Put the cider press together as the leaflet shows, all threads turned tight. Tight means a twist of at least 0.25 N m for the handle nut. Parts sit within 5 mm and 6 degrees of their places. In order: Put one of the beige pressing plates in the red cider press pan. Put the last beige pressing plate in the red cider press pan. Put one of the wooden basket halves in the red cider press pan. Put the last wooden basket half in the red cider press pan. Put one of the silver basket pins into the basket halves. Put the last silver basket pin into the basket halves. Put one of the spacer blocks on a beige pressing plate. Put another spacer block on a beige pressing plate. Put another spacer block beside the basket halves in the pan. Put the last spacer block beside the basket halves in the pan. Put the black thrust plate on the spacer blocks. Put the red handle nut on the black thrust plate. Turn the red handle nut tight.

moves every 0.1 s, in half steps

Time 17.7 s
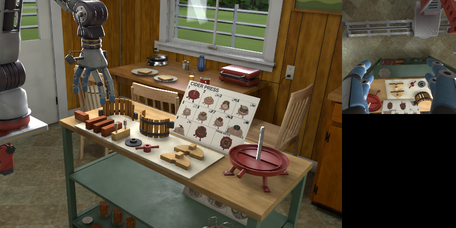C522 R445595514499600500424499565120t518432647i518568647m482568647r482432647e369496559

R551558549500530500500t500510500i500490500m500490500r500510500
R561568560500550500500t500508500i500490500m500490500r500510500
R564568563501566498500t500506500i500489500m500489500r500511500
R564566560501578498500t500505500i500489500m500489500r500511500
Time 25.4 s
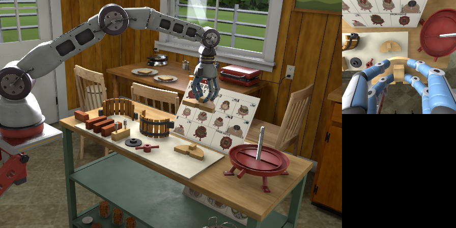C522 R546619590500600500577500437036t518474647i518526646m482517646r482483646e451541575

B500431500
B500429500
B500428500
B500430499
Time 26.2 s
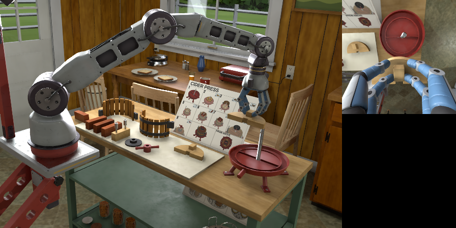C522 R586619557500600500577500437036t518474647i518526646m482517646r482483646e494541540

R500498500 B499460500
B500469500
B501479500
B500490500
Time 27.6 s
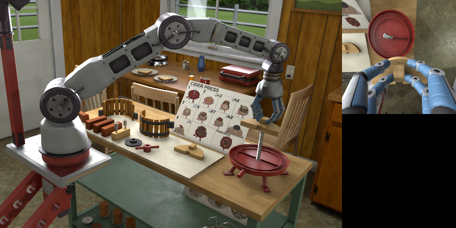C522 R598624549500600500577500437036t518474647i518526646m482517646r482483646e506543532

R500546500e504520509
R500542500e504520509
R500536500e502520508
R500536500e502522508
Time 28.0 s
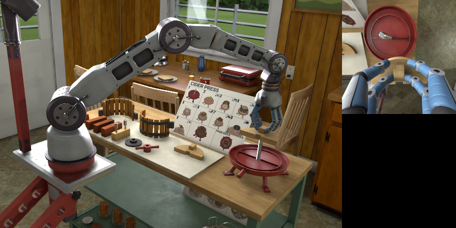C522 R598633549500600500577500437036t518474647i518526646m482517646r482483646e507547534

R500538500e502524508
R499538497e503524507
R499538497e503524507
R498538499e501526506
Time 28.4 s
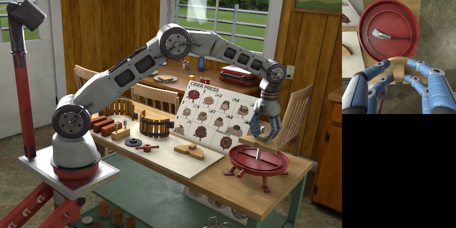C522 R598640549500600500577500437036t518474647i518526646m482517646r482483646e508553535

R498538499e500528507
R498544499e501532506
R499544497e501532506
R499540497e501530506
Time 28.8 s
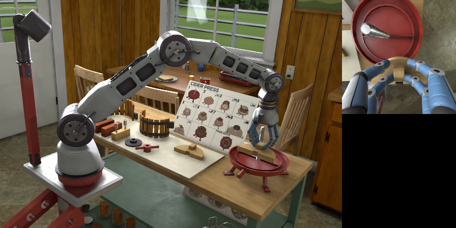C522 R598650548500600500577500437036t518474647i518526646m482517646r482483646e508559537

R498528496e498526503
R497514498e496516502
hold
hold
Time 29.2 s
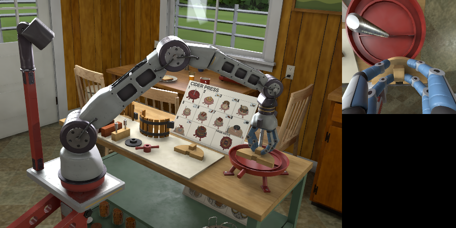C522 R597654548500600500577500437036t518474647i518526646m482517646r482483646e507562537

hold
hold
R480500523
R458500551
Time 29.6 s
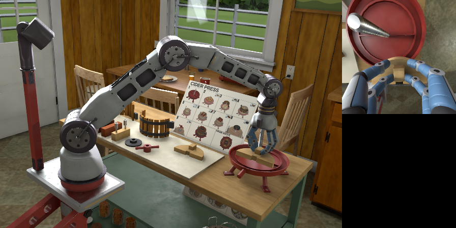C522 R597654548500600500577500436036t518474647i518526646m482517646r482483646e507561538

R437498583
R427498603
R425496621
R436496626
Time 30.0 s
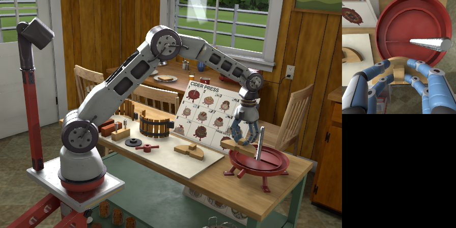C522 R582654569500600500577500437036t518474647i518526646m482517646r482483646e498554546

R468496629
R506496625
R557498600
R596498569
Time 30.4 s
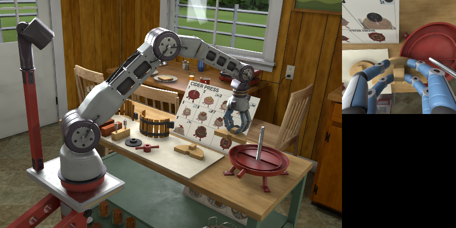C522 R583653594500600500577499437036t518474647i518526646m482517646r482483646e500561559

R611504531
R603510502502498501500
R594516475
R578530445
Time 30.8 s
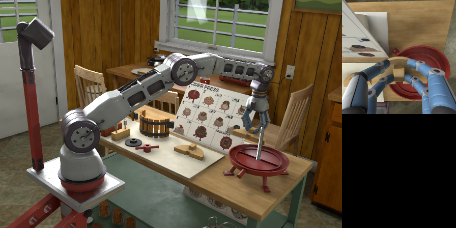C522 R604655596499600500578501437036t518474647i518526646m482517646r482483646e517585562

R559536426
R539530435
R521520459
R510508480
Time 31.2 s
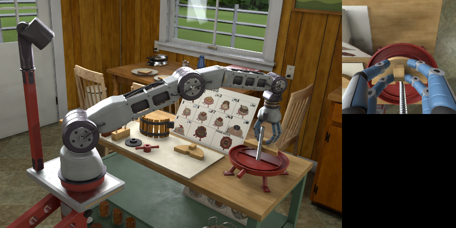C522 R613661583499600500578501437036t518474647i518526646m482517646r482483646e523593556

hold
hold
hold
R500500500
hold
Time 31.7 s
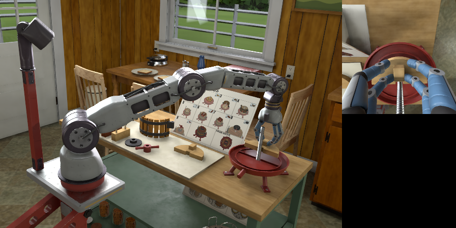C522 R613661583500600500578501437036t518474647i518526646m482517646r482483646e523594556

hold
R499506497499502497500
R499514497
R496522495
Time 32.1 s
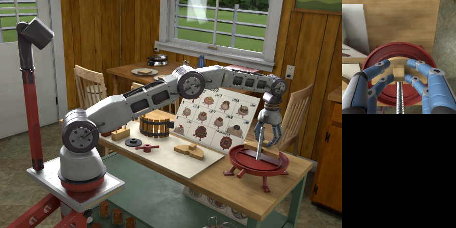C522 R613663582501600500577499436036t518474647i518526646m482517646r482483646e522592556

R493530493
R494524491
R496516495
R498508496
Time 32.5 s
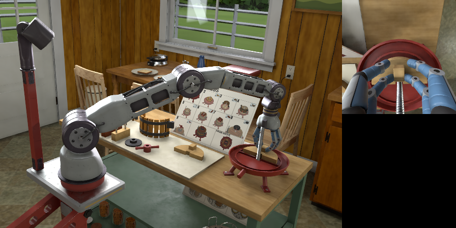C522 R612668581501600500577500436036t518474647i518526646m482517646r482483646e522590555

R496504495
R498504496
hold
R500502500
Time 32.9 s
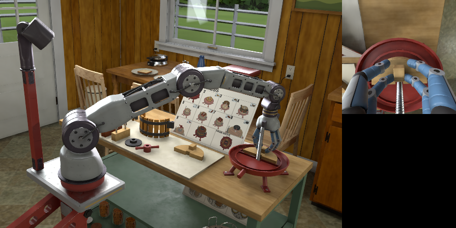C522 R612669580501600500577499436036t518474647i518526646m482517646r482483646e522590555

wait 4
Rm500510500r500490500
Rm500509499r500491499
Rm500509499r500491499
Rm500507500r500493500
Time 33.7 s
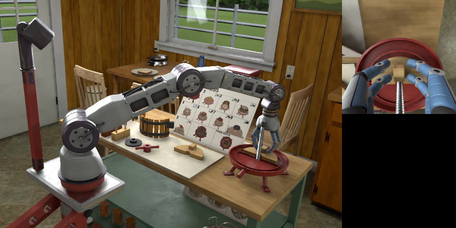C522 R612669580501600500577499436036t518474647i518526646m482526645r482474645e522590555

Rm500502501r500498501
Rm500500502
Rm500498501r500502501
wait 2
R500470500
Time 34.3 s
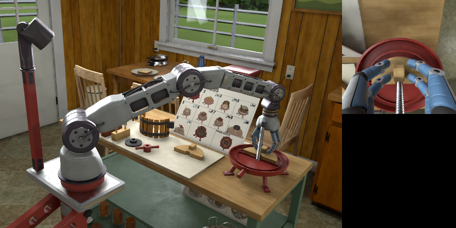C522 R612669580501600500577499436036t518474647i518526646m482527646r482474646e522590555

R497436501
R494396501
R489376502500498500500
R477362507
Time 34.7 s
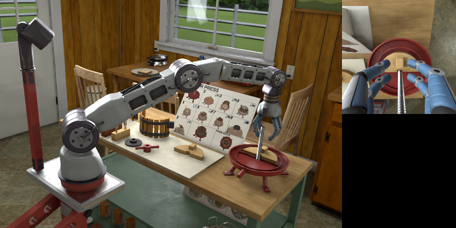C522 R611650581501600500577499437036t518474647i518526646m482526646r482474646e519584554

R460370510
R432402518501498503500
R406442525
R388494530500498500500
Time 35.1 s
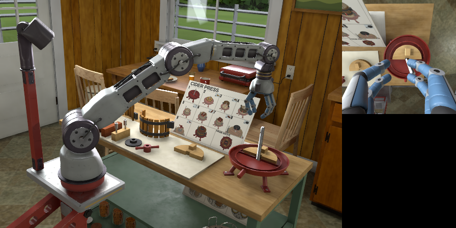C522 R598629584501600501578500438036t518474647i518526646m482526646r482474646e508567554

R384536530500498500500
R384566530499496502500
R386578529
R385580528
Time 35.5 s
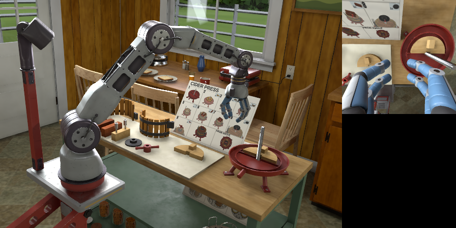C522 R574640591501600500580499439036t518474647i518526646m482526646r482474646e490551554

R385580528502498501500
R385580531502496501500
R385580531
R388578530499498502500
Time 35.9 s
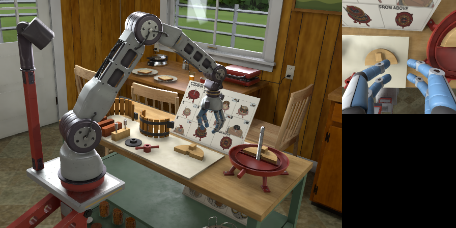C522 R550657597501600501581500441036t518474647i518526646m482526646r482474646e480544557

R394578532499498502500
R426574541
R465568547
R500552545
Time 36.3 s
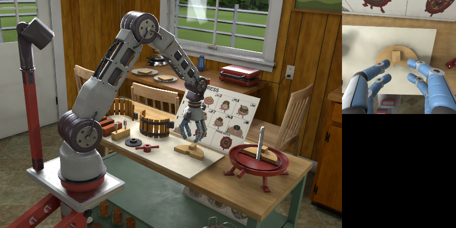C522 R535672605500600500581500442036t518474647i518526646m482526646r482474646e478546564

R513532535
R514514519
R507506507
hold
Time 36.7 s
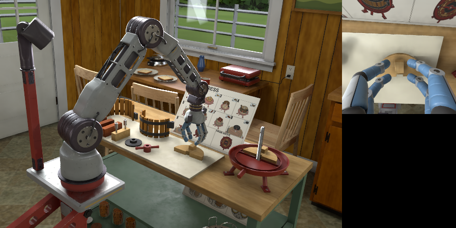C522 R537677610500600500581500442036t518474647i518526646m482526646r482474646e481550568

hold
hold
R503518502
R505534503
R503536502
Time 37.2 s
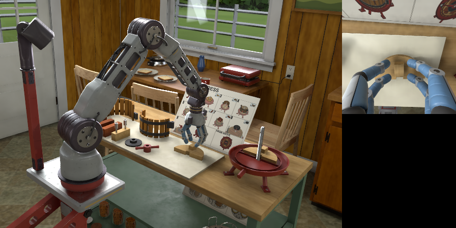C522 R537680610500600500581500442036t518474647i518526646m482526646r482474646e483552569

R502524501
hold
R500504500
hold
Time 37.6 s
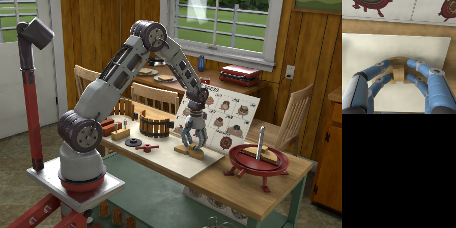C522 R538683611500600500581500442036t518474647i518526646m482526646r482474646e484553570

R500502500
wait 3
Rm500492502r500509501
Rm500486498r500514498
Rm500485497r500515497
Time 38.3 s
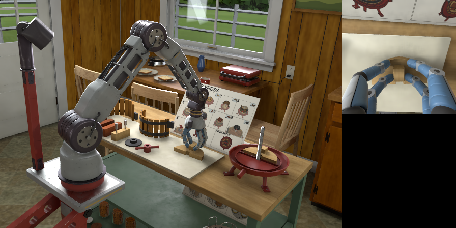C522 R538684611500600500581500442036t518474647i518526646m482520647r482481647e484553570

Rm500484495r500516495
Rm500483493r500517493
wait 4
R501468498500494500500
R502436497500486500500
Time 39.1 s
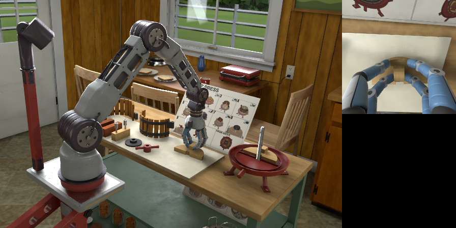C522 R538682611500600500582500443036t518474647i518526646m482518646r482483646e484553570

R510410488500458500500
R520406477500428500500
R531418463500408500500
R538442451500402500500
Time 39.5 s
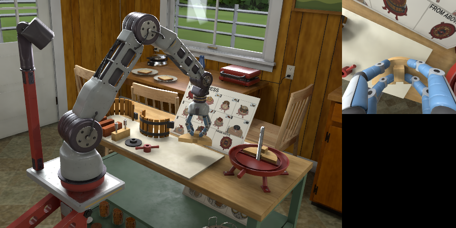C522 R541664606500600501599500484036t518474647i518526646m482518646r482483646e478545562

R548468443498400499500
R552480438498400499500
R553490436498400499500
R553490436500402500500
